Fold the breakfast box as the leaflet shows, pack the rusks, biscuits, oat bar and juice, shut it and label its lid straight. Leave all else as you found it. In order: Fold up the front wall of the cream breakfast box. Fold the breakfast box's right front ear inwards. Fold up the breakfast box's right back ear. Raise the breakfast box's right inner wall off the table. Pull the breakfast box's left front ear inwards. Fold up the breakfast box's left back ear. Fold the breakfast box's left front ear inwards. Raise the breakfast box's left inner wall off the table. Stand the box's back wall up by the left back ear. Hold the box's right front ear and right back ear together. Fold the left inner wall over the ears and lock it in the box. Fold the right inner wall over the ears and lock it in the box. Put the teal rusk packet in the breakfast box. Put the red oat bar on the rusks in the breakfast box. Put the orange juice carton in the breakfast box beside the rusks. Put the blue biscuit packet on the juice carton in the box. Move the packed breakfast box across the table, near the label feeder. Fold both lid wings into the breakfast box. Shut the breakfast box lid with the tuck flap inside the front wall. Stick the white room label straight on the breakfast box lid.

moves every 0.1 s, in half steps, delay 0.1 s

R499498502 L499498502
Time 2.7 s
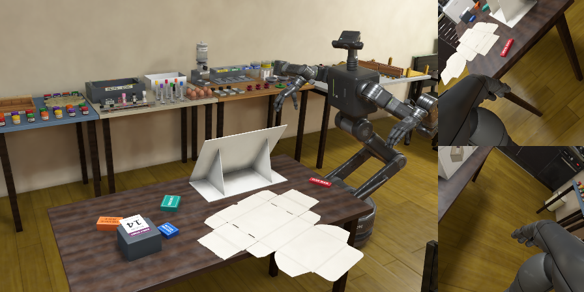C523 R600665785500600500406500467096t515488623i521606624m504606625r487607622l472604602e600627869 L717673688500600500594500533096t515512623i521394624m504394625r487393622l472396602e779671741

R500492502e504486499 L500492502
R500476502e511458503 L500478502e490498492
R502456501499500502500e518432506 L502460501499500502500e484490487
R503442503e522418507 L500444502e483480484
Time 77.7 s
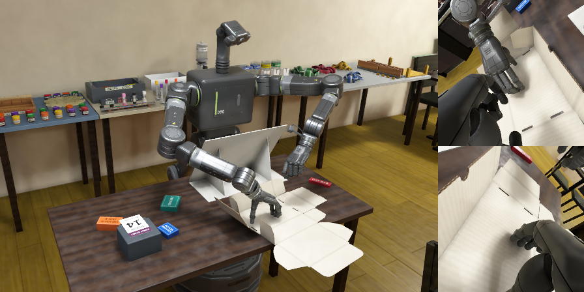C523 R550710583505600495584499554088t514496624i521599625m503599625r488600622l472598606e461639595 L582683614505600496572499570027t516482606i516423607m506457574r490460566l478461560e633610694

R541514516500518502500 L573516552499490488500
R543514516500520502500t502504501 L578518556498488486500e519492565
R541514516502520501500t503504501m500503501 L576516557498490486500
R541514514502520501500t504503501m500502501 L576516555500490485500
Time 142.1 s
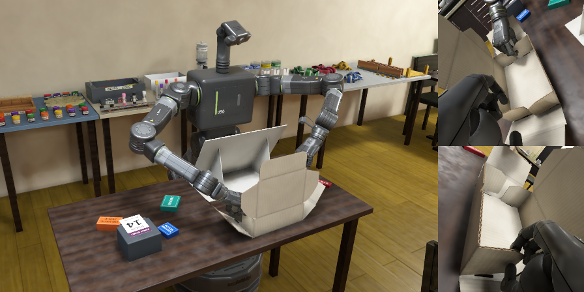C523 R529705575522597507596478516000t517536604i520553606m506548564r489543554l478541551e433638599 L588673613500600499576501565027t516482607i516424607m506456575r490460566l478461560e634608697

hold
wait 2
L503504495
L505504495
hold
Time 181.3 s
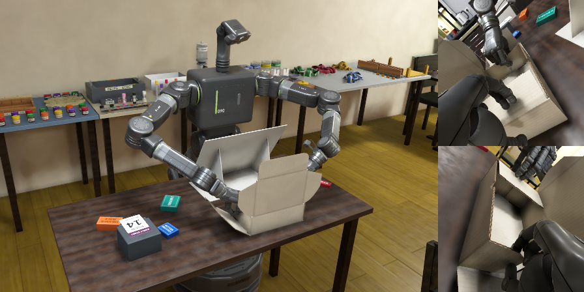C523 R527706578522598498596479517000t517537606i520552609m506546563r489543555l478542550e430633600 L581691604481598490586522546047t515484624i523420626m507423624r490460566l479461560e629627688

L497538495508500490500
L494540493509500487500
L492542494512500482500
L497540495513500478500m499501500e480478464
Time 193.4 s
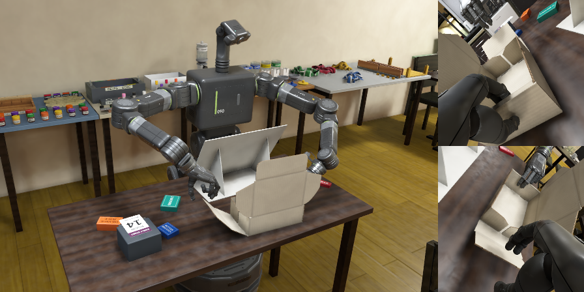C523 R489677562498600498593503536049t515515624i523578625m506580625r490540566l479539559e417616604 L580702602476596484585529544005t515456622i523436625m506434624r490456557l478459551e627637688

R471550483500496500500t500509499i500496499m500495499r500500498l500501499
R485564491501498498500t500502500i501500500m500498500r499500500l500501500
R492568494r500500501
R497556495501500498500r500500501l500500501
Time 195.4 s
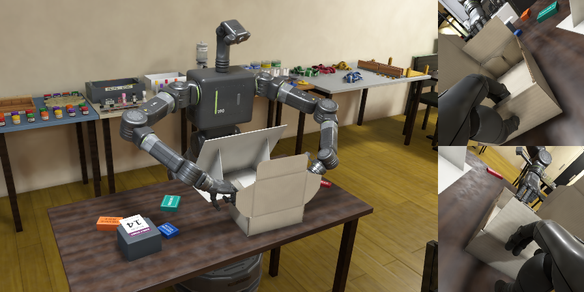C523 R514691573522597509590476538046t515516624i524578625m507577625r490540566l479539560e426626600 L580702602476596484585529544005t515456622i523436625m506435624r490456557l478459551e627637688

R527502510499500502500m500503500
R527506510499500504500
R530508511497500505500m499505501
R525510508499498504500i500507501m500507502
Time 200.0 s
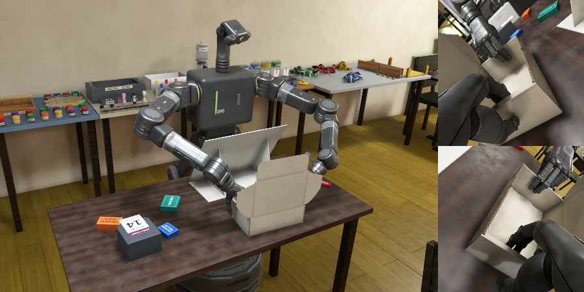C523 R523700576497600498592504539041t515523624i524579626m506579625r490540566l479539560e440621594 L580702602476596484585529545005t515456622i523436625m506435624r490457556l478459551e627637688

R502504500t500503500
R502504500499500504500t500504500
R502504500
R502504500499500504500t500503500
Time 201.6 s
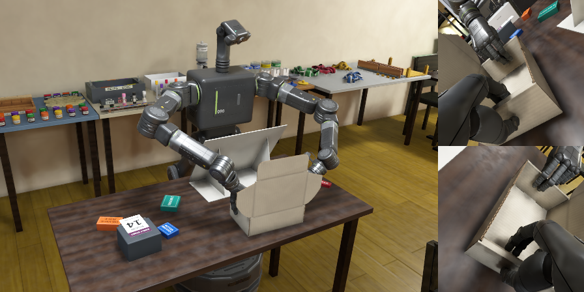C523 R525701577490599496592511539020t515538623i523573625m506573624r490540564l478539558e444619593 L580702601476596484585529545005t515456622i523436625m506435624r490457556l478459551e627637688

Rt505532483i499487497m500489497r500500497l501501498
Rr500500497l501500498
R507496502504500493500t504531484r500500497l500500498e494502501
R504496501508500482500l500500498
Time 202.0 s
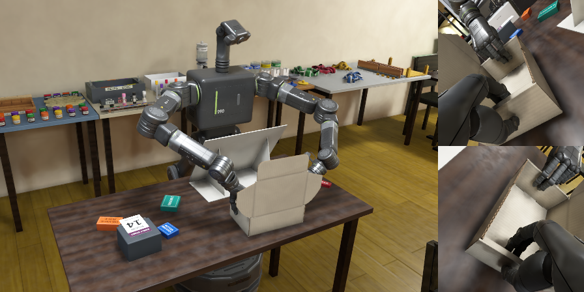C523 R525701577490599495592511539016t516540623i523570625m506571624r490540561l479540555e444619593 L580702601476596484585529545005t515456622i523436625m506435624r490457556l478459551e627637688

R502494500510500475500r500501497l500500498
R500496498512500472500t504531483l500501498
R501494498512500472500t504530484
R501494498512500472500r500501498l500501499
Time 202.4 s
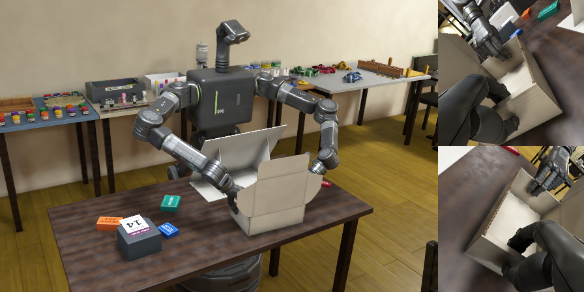C523 R524701577504600501592496539012t515542622i523568624m506568623r490541558l479540553e439624595 L580702602476596484584529545005t515456622i523436625m506435624r490457556l478459551e627637688

R502494500513500472500i499491497l500501499
R501494498513502472500
R501494498509502479500r499501498l500501499
hold
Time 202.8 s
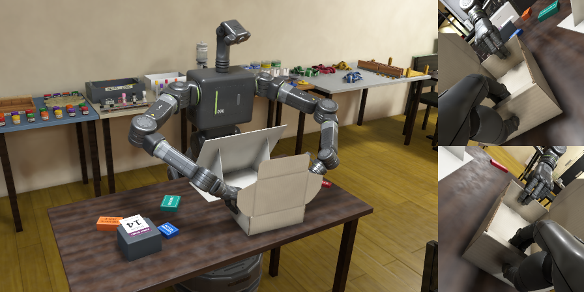C523 R524701576521597508590478538010t516542622i523567624m506568624r490542557l478541551e433631598 L580702602476596484584529545005t515456622i523436625m506435624r490457556l478459551e627637688

Rt503527485i499490497
Rr500500499
hold
R506498500
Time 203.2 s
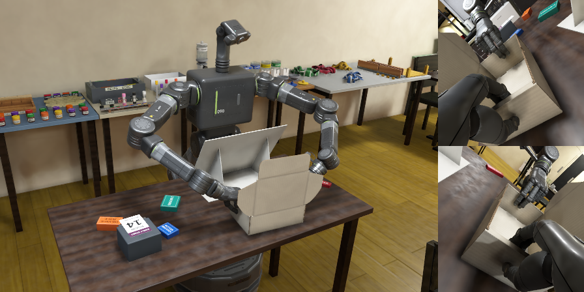C523 R524700576525596509589474538010t516544622i524568624m506569624r490543556l478542551e432632598 L580702602476596484584529545005t515456622i523436625m506435624r490457556l478459551e627637688

hold
R508498500500500502500t502516492i499493498m500494498
R511498503497500511500t500503499i500499500m500499500e516478490
R514498505495500520500t500499500i500501500m500501500r500500501
R516498504492500525500t500499500i500502500m500502500r500500501
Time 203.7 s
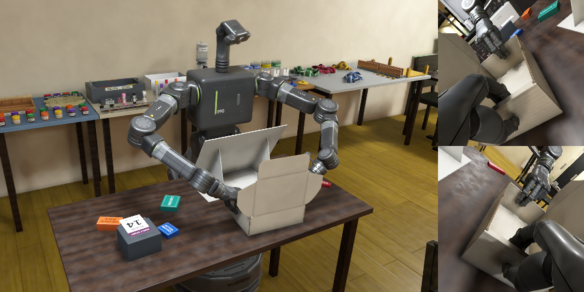C523 R524700576520598507590478538012t515542623i524568625m506569624r490543556l478542551e433631598 L580702601476596484584529545005t515456622i523436625m506435624r490457556l478459551e627637688

R514500505490500527500i500501500m500501500
R511500503490500527500 L500530506
R511500501490500525500t500506498
R511502501488500526500t500507498
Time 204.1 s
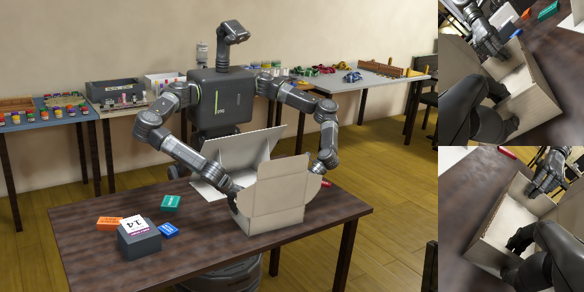C523 R525701577503600501592497539019t515536624i524570625m506571624r490543557l478542551e439624595 L580702601476596484585529545005t515456622i523436625m506435624r490457556l478459551e627637688

R509502502489500523500t501508497
Rt501509497
Rt501511497
Rt501511496
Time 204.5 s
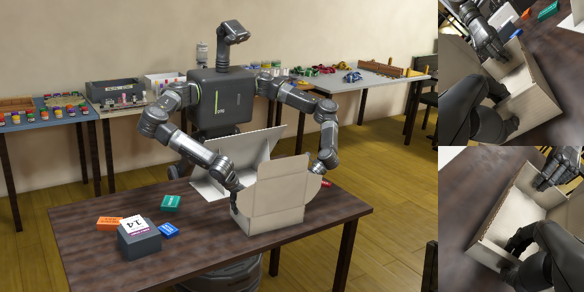C523 R525701577491599496592510538019t515537623i524570625m506570624r490543557l478542551e444619593 L580702601476596484585529545005t515456622i523436625m506435624r490457556l478459551e627637688

R506500500t501512496
Rt501512495
Rt501513495
Rt500505498i500501500m500501500r500497508l501497507
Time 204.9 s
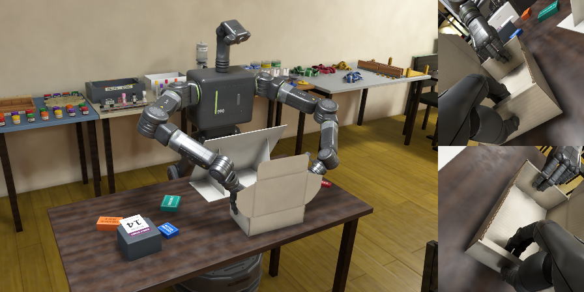C523 R525701577490599496592511538018t515538623i524570625m506570624r490543557l478542551e444619593 L580702601476596484585529545005t515456622i523436625m506435624r490457556l478459551e627637688

R506500500500500500500t501514495i499494499m500494499
Rt503525488i498487497m499487496r500499503l501499504
Rt504532483i498484496m499485495r500500497l500501498
R506498500r500500497l501501498
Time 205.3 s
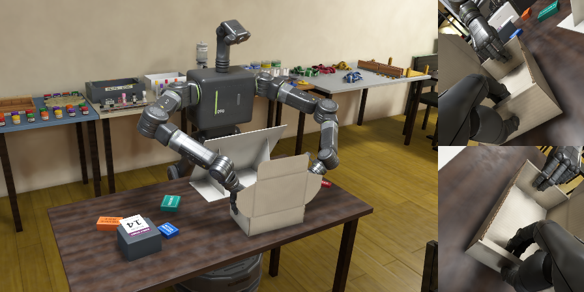C523 R525701577490599496592511538014t515538623i523566624m506567624r490541563l479540557e445619593 L580702601476596484585529545005t515456622i523436625m506435624r490457556l478459551e627637688

Rt505532483r500500497l501501498
Rr500501497l500501498
Rm500492497
Rr500501497l500500498
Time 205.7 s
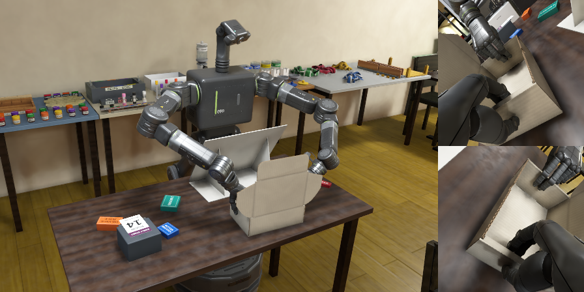C523 R525701577490599496592511538007t515540622i522562624m506563623r490541559l479541553e444619593 L580702601476596484585529545005t515456622i523436625m506435624r490457556l478459551e627637688

Rl500501498
Rr500501498
Rt504530484r500501499
hold
R509496502504500491500
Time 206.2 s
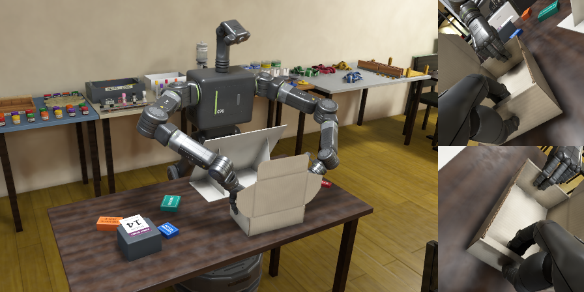C523 R525701577490599496592511538007t515541622i522562624m506563623r490542556l478542551e444619593 L580702601476596484585529545005t515456622i523436625m506435624r490457556l478459551e627637688

R506494500508500482500
R504494499510500475500e471526507
R504494499512500472500i500493498
R501494498512500472500
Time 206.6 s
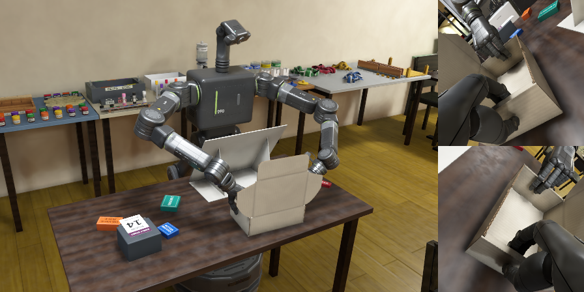C523 R524701577499600499592502539004t515542622i522561623m506561623r490543557l478542551e441622594 L580702601476596484584529545005t515456622i523436624m506435624r490457556l478459551e627637688

R501494498513500472500
R500494498513502472500
R499494496513502472500
R500494498509502479500
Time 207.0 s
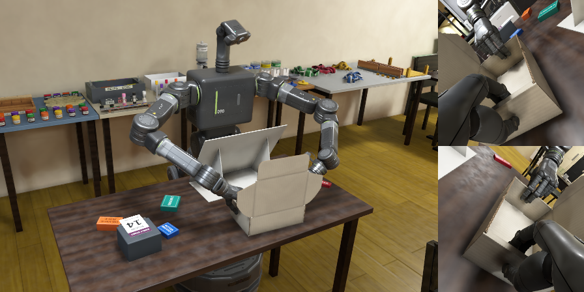C523 R524701577516599506590483539004t515542622i523561624m506561623r490544557l478542551e435629597 L580702601476596484584529545005t515456622i523436624m506435624r490457556l478459551e627637688

R501494498i499493497r500500498
R504494499505502495500
hold
Rt504528485
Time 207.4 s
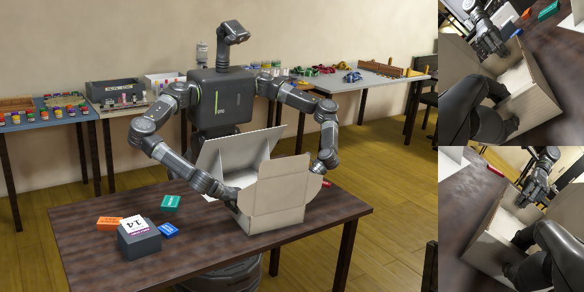C523 R524700576524597509589474538004t515543622i523562624m506562623r490544558l478542551e433632598 L581702601476596484584529545005t515456622i523436624m506435624r490457556l478459551e627637688

hold
hold
R503502497t503524487i499493497m500494496
R503506497t502517492i499497499m500497498
R501510498t501513494i500499499m500499499
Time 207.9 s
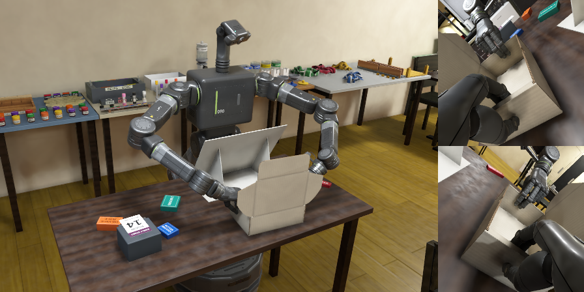C523 R524701576525596509588473538005t515543622i523562624m506563623r490544557l478542551e433632598 L580702601476596484584529545005t515456622i523436624m506435624r490457556l478459551e627637688

R501512498t500510496i500500499m500500499
R501518498t500509497
R500524498t500507497i500499500m500499499
R500530498t500507497
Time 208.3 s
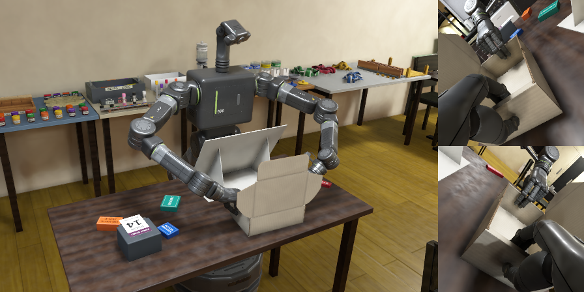C523 R524702576526596509588472538006t515543622i523564624m506564623r490544557l478542551e433634598 L580702601476596484584529545005t515456622i523436625m506435624r490457556l478459551e627637688

R497536497t501507497i499499500m500499500
R497540497
R495542497t501506498
Rm500499500
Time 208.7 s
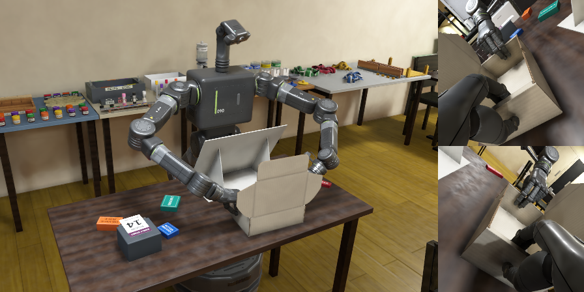C523 R524702576528596508588471539006t516543621i523564624m506565624r490544557l478542551e433635599 L580702601476596484584529545005t515456622i523436625m506435624r490457556l478459551e627637687

Ri500499500
R498536499
R500530498
R500524500i500500499
R500520500
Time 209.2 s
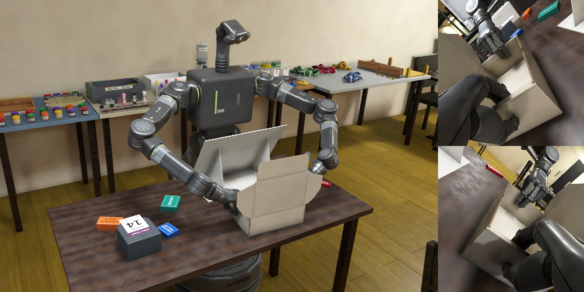C523 R524702576528596508588471539006t516543621i523564624m507565624r490544557l478542551e432635599 L580702601476596484584529545005t515456622i523436625m506435624r490457556l478459551e627637687

Rt500505499
R500520500i500499500m500500499
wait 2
R502518500t500503499r500500499 L498526507t501494498i500502499m500503499
R502514500t501500500i500500499m500500501r500500499 L498522507t499500500i500501500m500501500
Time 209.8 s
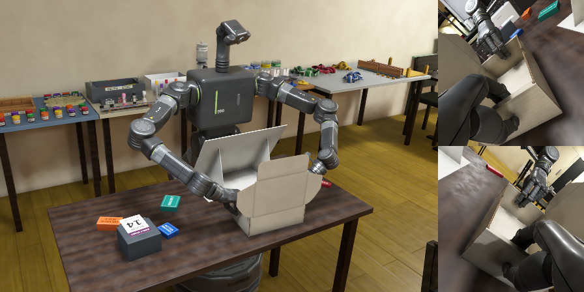C523 R524702576527596509588472538007t516543622i523565624m507565623r490544557l478542551e432634599 L580702601476596484584529545005t515456622i523436625m506435624r490457556l478459551e627637688

R502512500t500499500i500501500m500501501r500500499 L498518507t500501500i500499500m500499500
R502508500t500498500i500502500m500502500r500499500 L497514505t500502500i500498500m500498500
R502504500t500498500i500503501m500503500r500500501 L497510505t500502500i500497500m500497500
R502502500t500497500i500504500m500503500r500500501 L497506505t500503500i500497500m500497500
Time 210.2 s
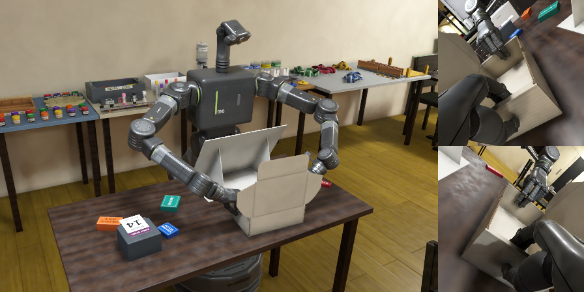C523 R524702576526596510588472538010t516541622i523566624m507567624r490544557l478542551e432634599 L580702601476596485584528546010t514458623i523434625m506433625r490457556l478459551e627636688

R502498501t499483502i500510501m500509501r500499502l501498502 L497504505t501516501i500491500m500492500r500502503l500501501
R500492502t499471502i500516501m500514501r500497505l500499503 L497498505t501523501i500486500m500486500r500502508l501502505
R499474502t499477502i501513501m500511501r500498505l501498505 L497478505t500523501i500486500m500486500r500502507
R497452503m500505500r500500502l500499504 L501454504i500492501m500492501r500501505l500501503
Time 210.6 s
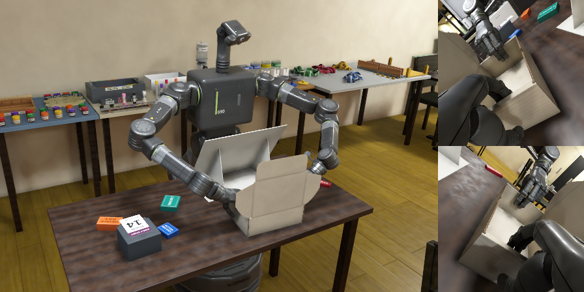C523 R524701576526596511589472537044t515520624i523580625m507579625r490541561l478541553e433634599 L580702602476596487585528546039t515476624i523422625m506421625r490459561l479460554e627636688

R491428504t500497500i501500500r500500502 L504428509t500507500i500498500m500499500r500500504l500500502e515456511
R481416507i500498500m500499500r500500502l500500502 L511418520i500502500m500502500e519448520
R461420508i500497500 L522420538m500503500r500500502l500500502e526450539
R445430510r500500502l500500502 L532430552l500500502e530460552
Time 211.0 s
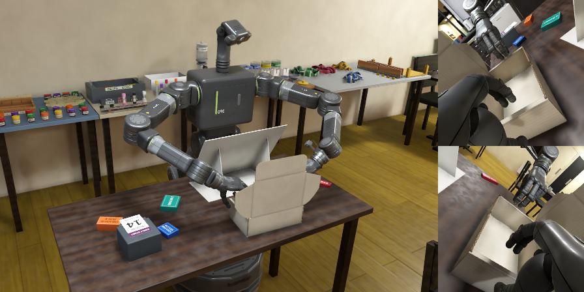C523 R522687576526596510589472537053t515513624i524582625m507581625r490541564l478540557e428628599 L581688604476596487585527546053t515486624i523419625m506418625r490459566l479461557e630628690

R441446513 L532446552
R453458510r500499501l501500501 L525458543
R473476507r500499501 L515476525l501500501
hold
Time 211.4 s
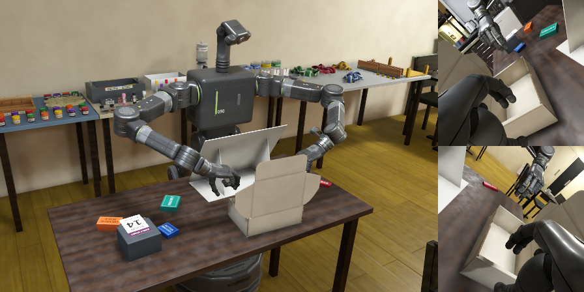C523 R511677578526596510589472537052t515513624i524580625m507580625r490541565l479539559e418623604 L587678613476596487585527546052t515486624i523419625m506419625r490460566l478461559e635622700

hold
hold
hold
hold
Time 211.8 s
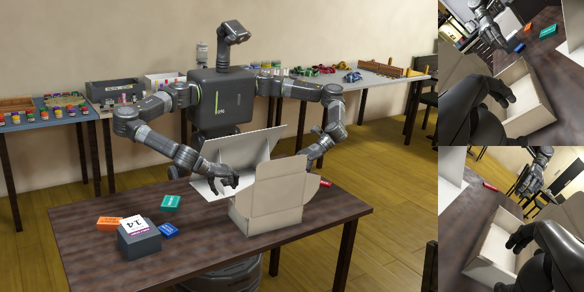C523 R511677578525596511589472537052t515513624i524580625m507580625r490540566l479540559e417622604 L587678613476596487585527546052t515486624i523419625m506419625r490460566l479461560e636621701

hold
R497498503 L500498506
R497496505 L500496506
L500496506
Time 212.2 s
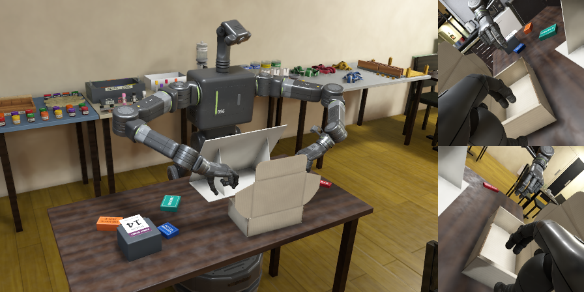C523 R511677578525596511589472537052t515513624i524580625m507580625r490540566l479540559e417622604 L587677614476596487585527546052t515486624i523419625m506419625r490460566l479461560e636621702

hold
hold
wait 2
Lt500505501i500494501m500497500r500501502
Lt500514501i499489502m500489501r499502518l501502510
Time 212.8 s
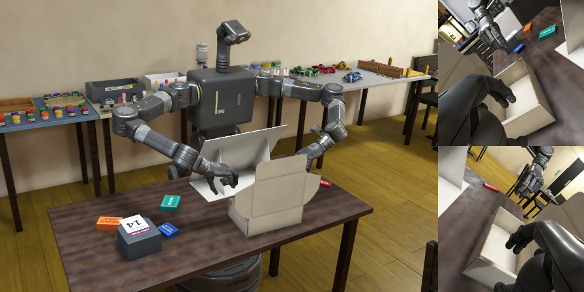C523 R511677578525596511589472537052t515513624i524580625m507580625r490540566l479540559e417622605 L587677614476596487585527546052t515487624i523419625m506419625r490460566l479461560e636621702

Lt500521500i498480500m499481501r497480547l499496533
Lt500520498i498482498m498479500r497451552l495467547
Li498488498m498485499r498439533l491438532
Ll492445510
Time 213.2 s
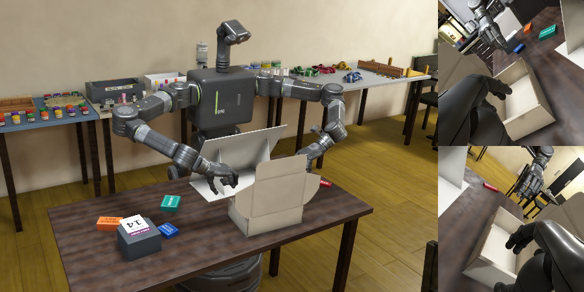C523 R511677578525596511589472537052t515513624i524580625m507580625r490540566l479540559e417622605 L587677614476596487585527546096t515509624i522397625m505398626r487429621l475444605e636621702

Lr500478499l498471496
Lr500489498l501489495
Ri500501500 Ll502493496
Rt500495501i499506502m500503501r500499503l500499501 Ll501495497
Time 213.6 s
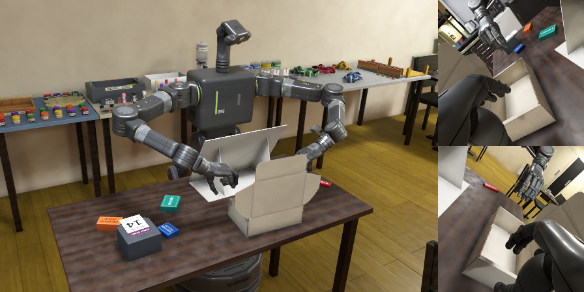C523 R511677578525596511589472537052t515513624i524580625m507580625r490540566l479540559e417622605 L587677614476596487585527546096t515512623i521396625m504394625r487395622l472399604e636621702

Rt500487501i499515501m499511501r500497518l502496509
Rt500480500i498517500m498519501r498518546l500505533
Rt500480498i498515498m498521499r495549552l495534547
Ri498510498m498515499r498562534l490564532
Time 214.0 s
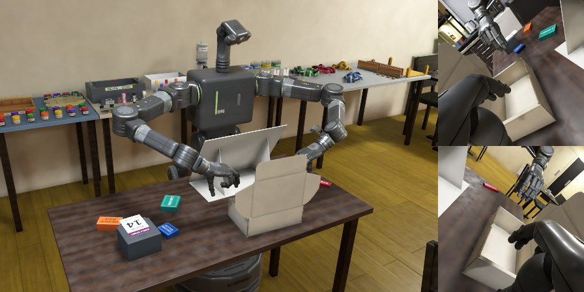C523 R511677578525596511589472537085t515496625i522597626m505595627r489545602l479538584e417622605 L587677614476596487585527546096t515512623i521396625m504394625r487393622l472397603e636621702

Ri499507498r500547509l494556509
Rr501523498
Rr500510498l501509496
R489500507499502502500t500504501i500494501m500496500r500498499l500501500 L506500507500498500500t500496501i500504501m500505500r500505500l500504502
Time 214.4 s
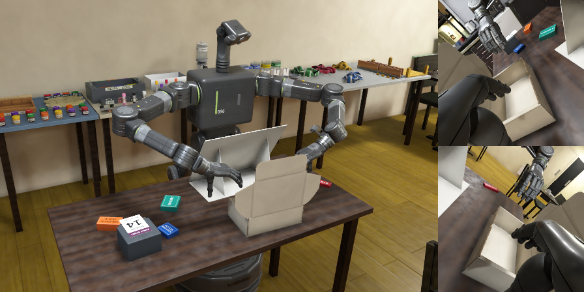C523 R511677578525596511589472537096t515488623i521606624m504606626r487604622l472600604e417622605 L587677614476596487585527546096t515512623i521396625m504394625r487393622l472397603e636621702

R467508517499508504500m500495500r500496500l499500500 L518508522503494497500t500490502i500510501m500510500r500510500l500508504
R441518527498516509500t500505501l500499501 L535516541505488495500t500488501i500510500m500512500r500512500l500511505
R417528538499522513500t500505501i500498501m500501500r500499500 L550524558506482492500t500487500i500507499m500512500r500512500l500512503e516488562
R404530543498526515500t500501500i500500501m500498500 L558528566508476492500t500490500i500508499m500512500r500512500l500506502e516486570
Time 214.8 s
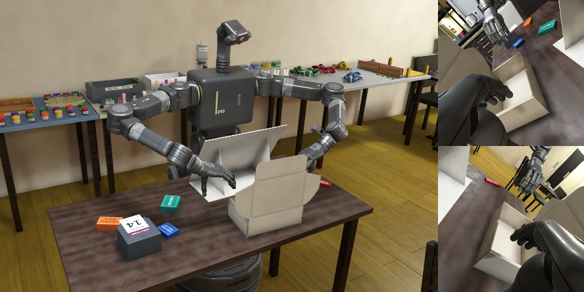C523 R503679582522597508592476531093t515493624i521600625m504602626r487601622l472601604e411622609 L591680619479597488583524551080t515501625i521407626m504405625r487405622l473408608e637621706

R398534546498528515500 L563532571510474489500t500489500i500510500m500511500r500511500l500504500e513486575
R400534546498526515500t500499500 L563534571510476489500i500504500m500502500r500505500l499499499e509494576
R400534544498526517500i500500499 L563532571508476490500t500501500m500501500r500501500l499497499e505494577
R400534544498526517500 L563534569508476490500t500498500i501502500m500503500r500502500l499497498e502496572
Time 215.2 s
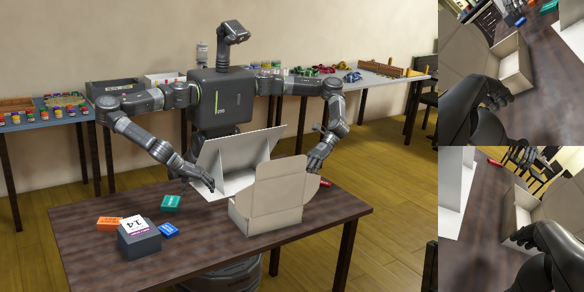C523 R483686590513599503598486514092t515493624i521600626m504600625r487601622l472600604e396619623 L604686632487599491574516565059t515489625i520415626m504415625r487416622l473417611e640619721

R400534544498526515500 L562532567510476489500t501487499i500508500m500505500r500502500l499498498e500496564
R406534543500526515500 L563534569510476491500t500500499i500501500m500501500r500501500l499496499e496496567
R417530538499522513500 L563534569510476491500t500502500i500500499m500501500l500501499
R439518526499516511500 L559530563508478490500i500498500l500499499
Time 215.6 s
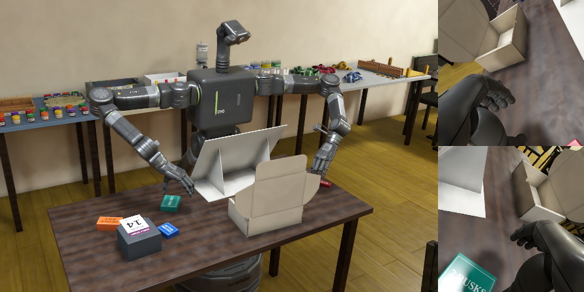C523 R463693598504600500600496496091t515493624i521600625m504600625r487600622l472600604e385617641 L616693646494600496563507577052t515486624i521419626m504418625r487417622l472414610e640618735

R467512515 L551528555508482492500t500501500
L538520538507486494500l500499499
L521510519
hold
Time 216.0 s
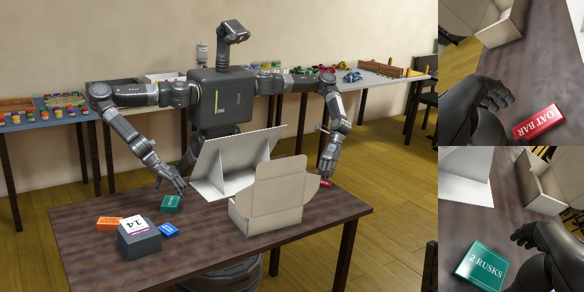C523 R457695601500600500600500491091t515494624i521600625m504600625r487600622l472600604e383614648 L626698656500600500554500584055t515488624i521418626m504418625r487417622l473415609e638618745

hold
R500500498500502500500
hold
L501500498
